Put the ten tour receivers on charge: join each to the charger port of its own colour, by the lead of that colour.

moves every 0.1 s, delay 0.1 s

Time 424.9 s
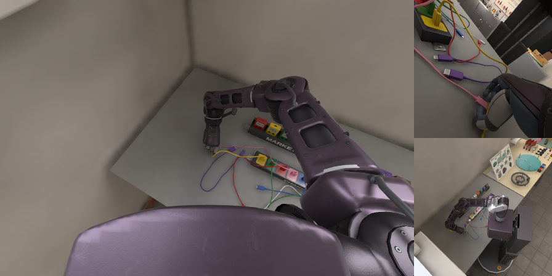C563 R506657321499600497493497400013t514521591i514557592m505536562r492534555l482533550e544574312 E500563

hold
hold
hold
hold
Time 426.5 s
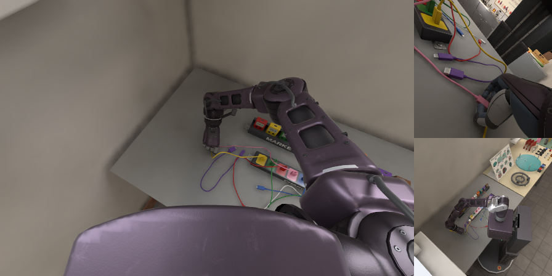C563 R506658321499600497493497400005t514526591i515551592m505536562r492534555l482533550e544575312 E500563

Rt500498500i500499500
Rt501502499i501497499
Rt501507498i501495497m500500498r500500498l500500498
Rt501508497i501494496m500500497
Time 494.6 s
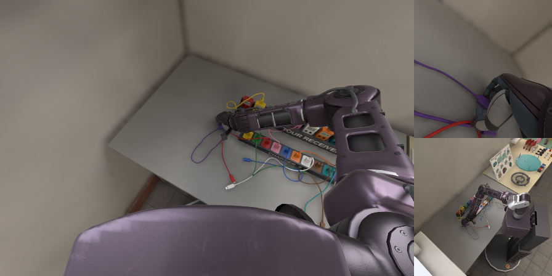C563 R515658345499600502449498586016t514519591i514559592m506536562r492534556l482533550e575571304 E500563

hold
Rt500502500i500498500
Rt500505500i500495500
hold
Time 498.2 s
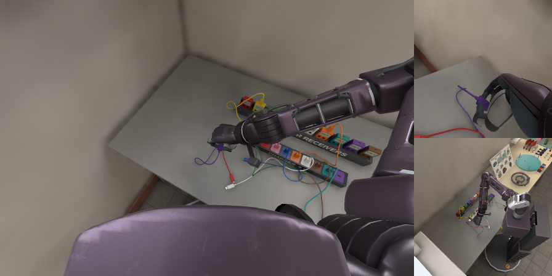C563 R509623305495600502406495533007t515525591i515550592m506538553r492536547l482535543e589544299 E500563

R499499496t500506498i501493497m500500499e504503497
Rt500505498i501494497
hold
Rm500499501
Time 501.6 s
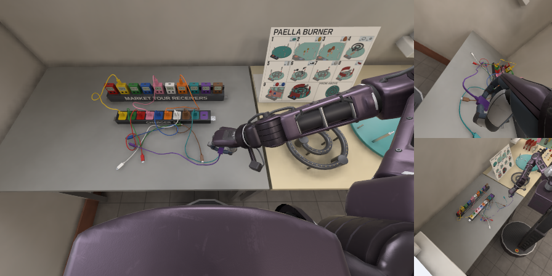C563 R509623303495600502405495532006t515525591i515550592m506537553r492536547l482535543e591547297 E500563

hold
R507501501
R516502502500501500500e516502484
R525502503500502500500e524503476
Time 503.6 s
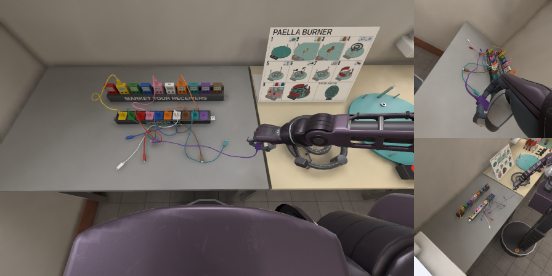C563 R541627308495600502409495542006t515525591i515550592m506537553r492536547l482535543e609545271 E500563

hold
hold
hold
hold
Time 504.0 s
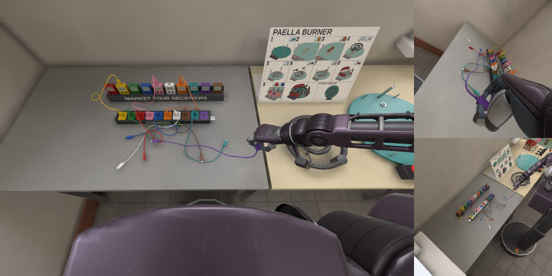C563 R541627308495600502409495542006t515525591i515550592m506537553r492536547l482535543e609545271 E500563

hold
hold
hold
hold
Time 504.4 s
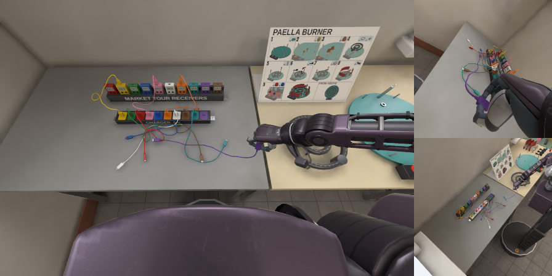C563 R541627308495600502409495542006t515525591i515550592m506537553r492536547l482535543e609545271 E500563

hold
hold
hold
hold
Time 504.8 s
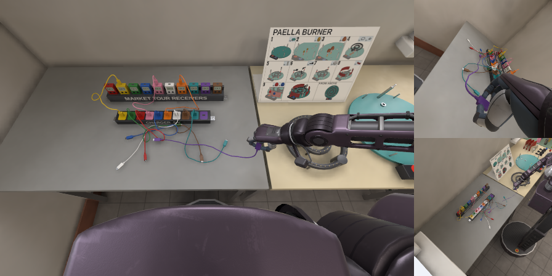C563 R541627308495600502409495542006t515525591i515550592m506537553r492536547l482535543e609545271 E500563

hold
hold
hold
hold
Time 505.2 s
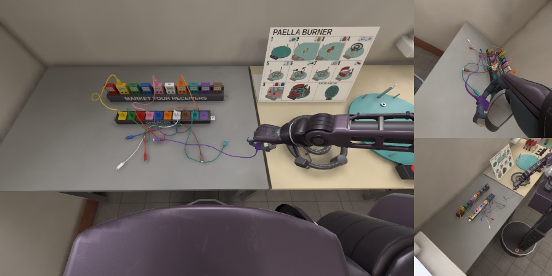C563 R541627308495600502409495542006t515525591i515550592m506537553r492536547l482535543e609545271 E500563

R501502509500499500500
R503505519e493496515
R505508528500497499500e492502517
R505509532500496499500e495515512
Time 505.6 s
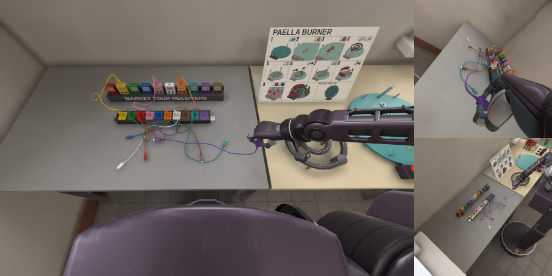C563 R542629314496600502408495540006t515525591i515550592m506537553r492536547l482535543e607545275 E500563

R505509533500494500500
R506508533501493501500t501506497i502492496e495526507
R507508533501493501500t501508497e492524511
R508508533500493500500t501509496i502490495m500501499e490521513
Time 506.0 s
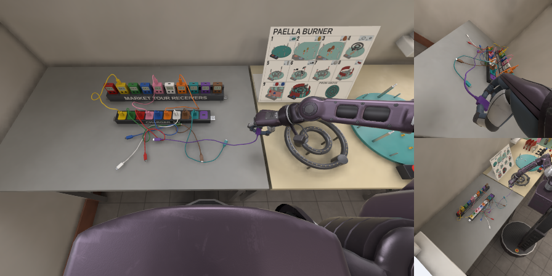C563 R545632326495600501406495533006t515525591i516550592m506537553r492536547l482535543e605551278 E500563

R508508533500493500500i501490494e487517517
R509508533501493500500t500511495i501489494
R510508532501493500500t501511495
R511508532501494499500
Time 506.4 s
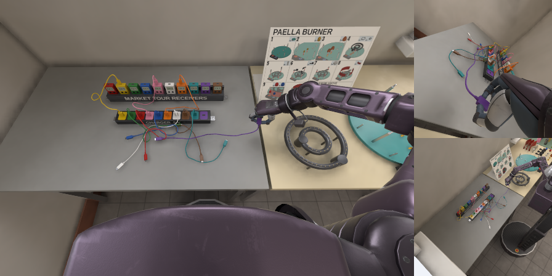C563 R548636339494600501403494523007t515525591i515550592m506538552r492536547l482535543e600558284 E500563

R512508532501495499500
R512507531500496499500
R510506525
R507504518
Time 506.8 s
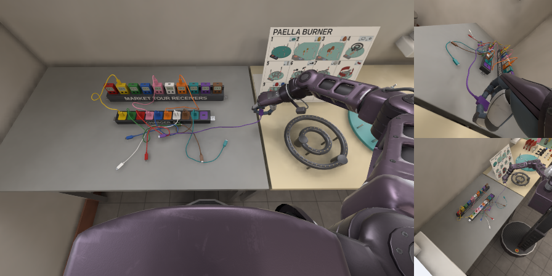C563 R553639351495600500402495517007t515525591i515550592m506538552r492536547l482535543e592565292 E500563

R504502509501500500500t500509496i502490495
R501500503t500506497i502493496
Rt499505498i501494497
Rm500500501
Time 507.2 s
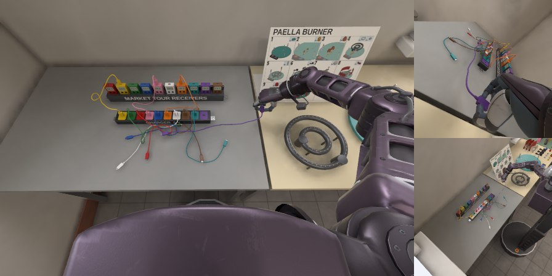C563 R555640355494600501402494516007t515525591i516550592m506538552r492536547l482535543e588567296 E500563

Rt500505498
hold
hold
hold
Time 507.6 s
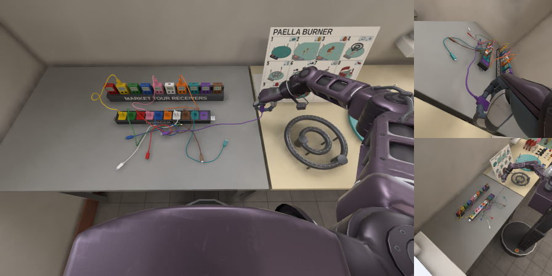C563 R555640355495600501402494516007t515525591i515550592m506538553r492536547l482535543e588567296 E500563

hold
hold
R498488490500502499500e513487493
R496476481500504499500e525476482
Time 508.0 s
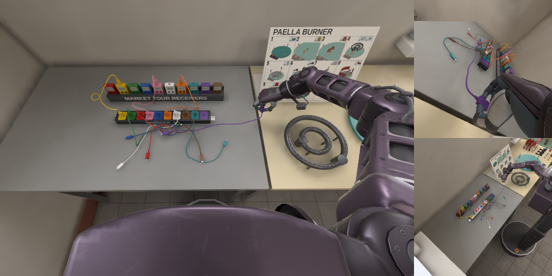C563 R555640355495600501402495517007t515525591i515550592m506538553r492536547l482535543e588567296 E500563

R495464471500508500500e533467473
R495460466500513500500t500507497i502493496
R497460462500517500500t500508496i502492495
R499463459500519501500t500509496i502491495m500500499
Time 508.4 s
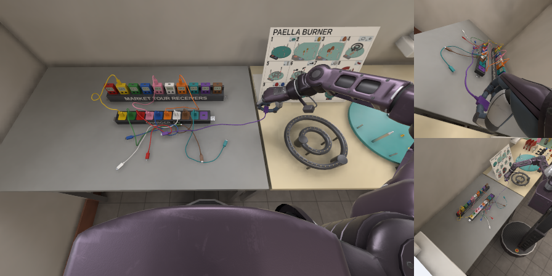C563 R554626344496600502405496530007t515525591i516550592m506538553r492536547l482535543e600556286 E500563

R504467455500520501500t500510495i501490494
R509473452499521501500i501489494
R515479452499522501500t501511495
R522485453499522501500
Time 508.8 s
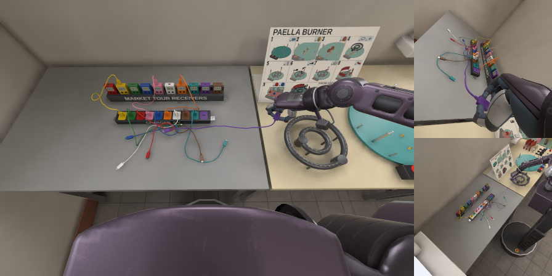C563 R556614327496600504417495555007t515525591i515550592m506538552r492536547l482535543e611547266 E500563

R529491456499522500500
R535496459499521500500
R538500463499519500500
R541502466499517500500
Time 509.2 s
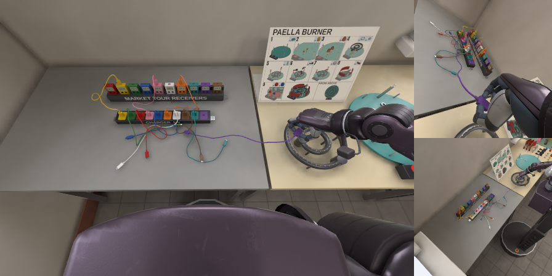C563 R569611310496600505437494577007t515525591i515550592m506538552r492536547l482535543e615552237 E500563

R541503469500512500500
R538504472500508499500
R529503479t500507497i502492496e489505469
R518501487t500505498i501494497e492506482
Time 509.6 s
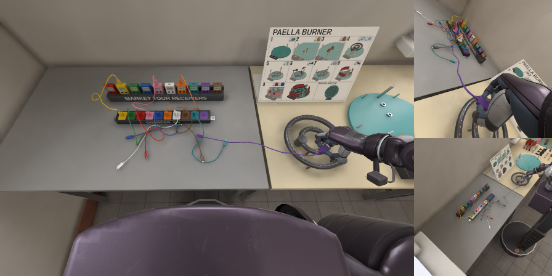C563 R584612298497600505449494586007t515525591i515550592m506538552r492536547l482535543e611555215 E500563

R509501494499500500500e496504492
Rm500500501
hold
hold
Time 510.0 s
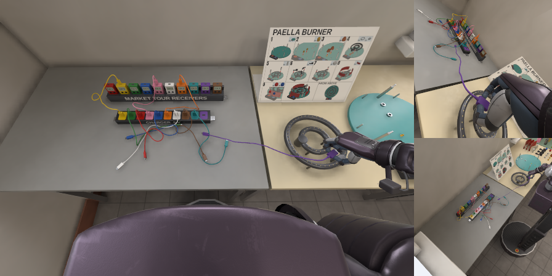C563 R588612295497600505450495586007t515525591i515550592m506538553r492536547l482535543e608556210 E500563

hold
hold
hold
R499499502
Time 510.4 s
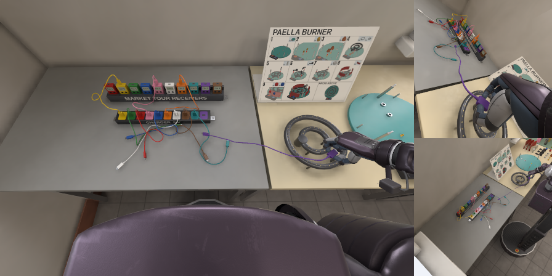C563 R588612295497600505450495586007t515525591i515550592m506538553r492536547l482535543e609556210 E500563

hold
hold
hold
R502488519500499500500
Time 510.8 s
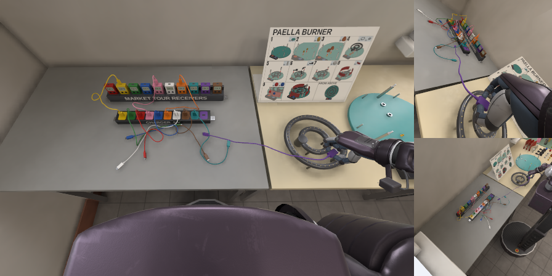C563 R588612295497600505450495586007t515525591i515550592m506538553r492536547l482535543e609556210 E500563

R506476538500497500500
R509469551500496500500
R509469552500496500500
R508468550500496500500
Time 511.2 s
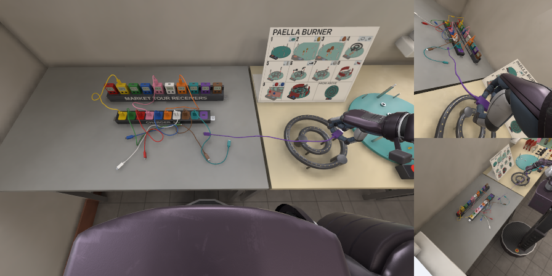C563 R591603310497600504446495584007t515525591i515550592m506538553r492536547l482535543e613554222 E500563

R508468547500496499500t500506497i501492496
R507472541t500508497i502491496
R505478533t500509496i502491495m500500499
R503487519501499500500t500510495i502490494
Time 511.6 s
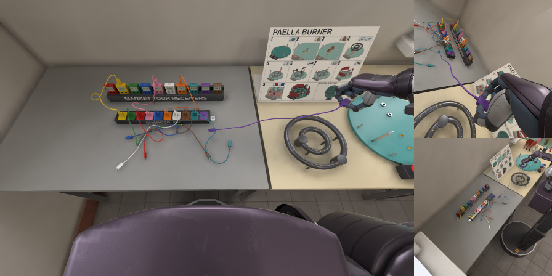C563 R595592327497600504443495582007t514525591i515550592m506538553r492536547l482535543e615549240 E500563

R500495507t501509496i502491495
Rt501505498i501494497
R499500499
Rm500500501
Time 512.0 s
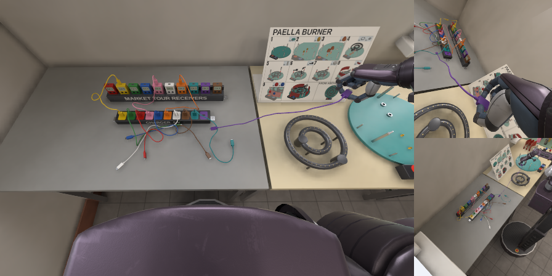C563 R595590331497600505442495581007t514525591i516550592m506538552r492536547l482535543e615548245 E500563

hold
hold
hold
hold
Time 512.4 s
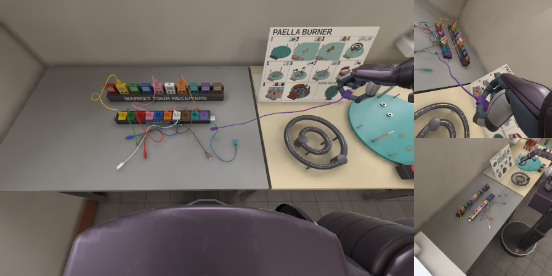C563 R595590331497600505442495581007t515525591i515550592m506538553r492536547l482535543e615548245 E500563

hold
hold
hold
hold
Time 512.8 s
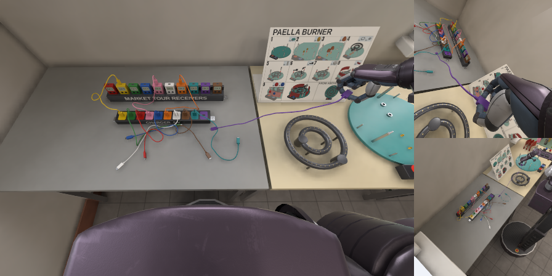C563 R595590331497600505442495581007t515525591i515550592m506538553r492536547l482535543e615548245 E500563

hold
hold
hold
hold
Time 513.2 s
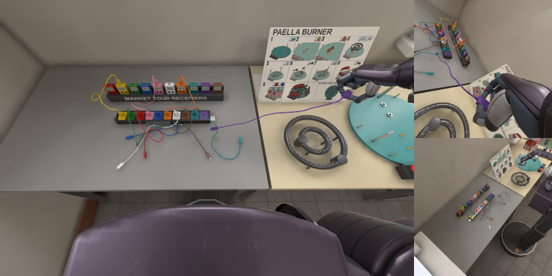C563 R595590331497600505442495581007t515525591i515550592m506538553r492536547l482535543e615548245 E500563

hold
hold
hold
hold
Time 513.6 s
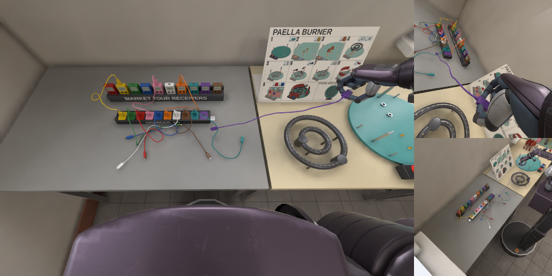C563 R595590331497600505442495581007t515525591i515550592m506538553r492536547l482535543e615548245 E500563

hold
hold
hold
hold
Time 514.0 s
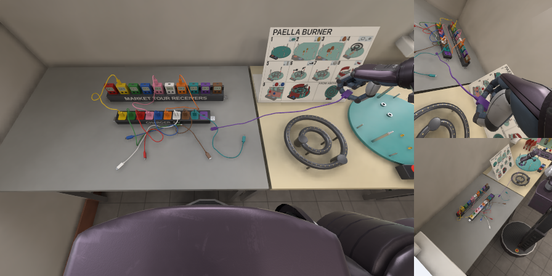C563 R595590331497600505442495581007t515525591i515550592m506538553r492536547l482535543e615548245 E500563

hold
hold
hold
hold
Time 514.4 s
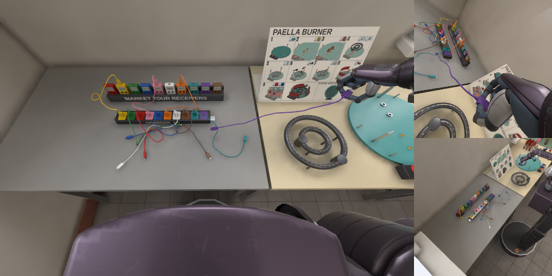C563 R595590331497600505442495581007t515525591i515550592m506538553r492536547l482535543e615548245 E500563

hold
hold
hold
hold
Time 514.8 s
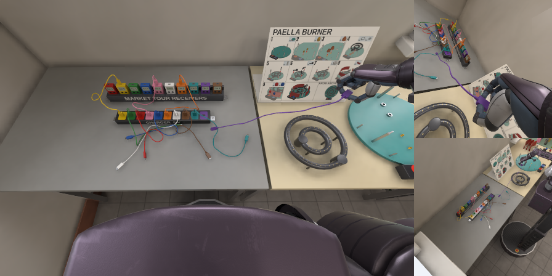C563 R595590331497600505442495581007t515525591i515550592m506538553r492536547l482535543e615548245 E500563

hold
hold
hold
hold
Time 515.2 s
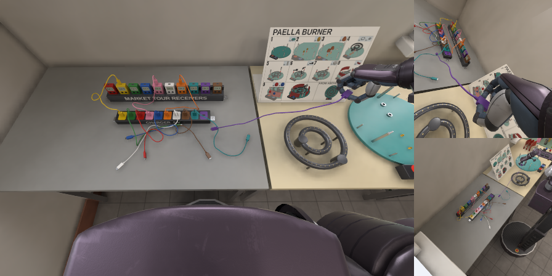C563 R595590331497600505442495581007t515525591i515550592m506538553r492536547l482535543e615548245 E500563

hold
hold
R507499486
R516498471
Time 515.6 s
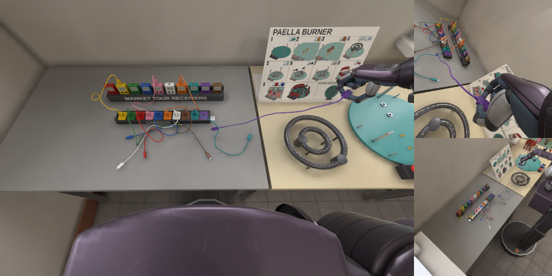C563 R595590330497600505442495581007t515525591i515550592m506538553r492536547l482535543e615548245 E500563

R525497458e498515460
R525498454
R509503464t500506497i501493496
R487509480t500507497i501492496
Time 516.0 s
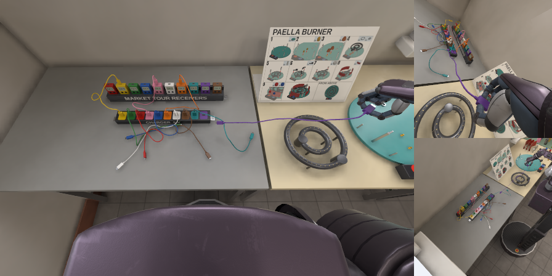C563 R604590313497600505442494581007t515525591i515550592m506538553r492536547l482535543e614554229 E500563

R465514500t500506497i501493496m500500499
R452517514499498499500t500505498i501494497
R446518520500493499500
R445518521502489498500t500506497i501493496
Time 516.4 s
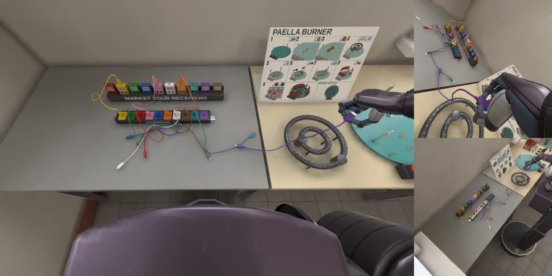C563 R591595315498600504441495580007t515525591i515550592m506538553r492536547l482535543e614553229 E500563

R444519520503486498500t500507497i501492496
R445519520503484497500t501508496i502491495
R446519522504482497500t501509496i502490495
R448519525504482497500t501510495i502489494
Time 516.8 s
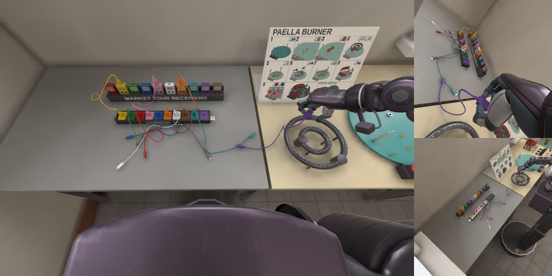C563 R570603323500600507426495567007t515525591i515550592m506538552r492536547l482535543e615549244 E500563

R451520529505481497500t500511495e487494559
R453522532505481497500e482496561
R454523533505480498500e477501560
R455523534505480498500e472505556
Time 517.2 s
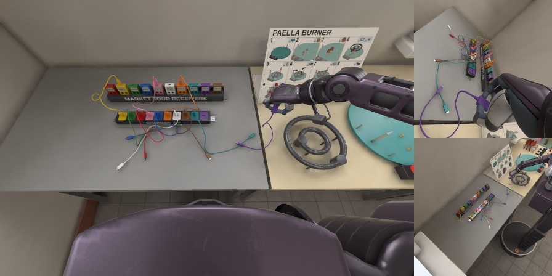C563 R551612335502599514411495545007t514525591i515550592m506538552r492536547l482535543e610547267 E500563

R455522534506481498500
R455522534506482499500
R455522534505482499500
R455522533505483499500
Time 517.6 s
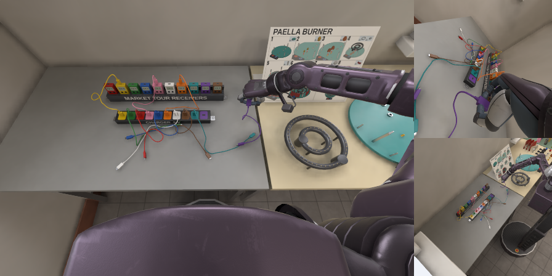C563 R531621350499598521402495517007t514525591i515550592m506538552r492536547l482535543e594553293 E500563

R455522533505485500500
R455523531504488500500
R455528524503492500500e452526525
R455532517e452525520
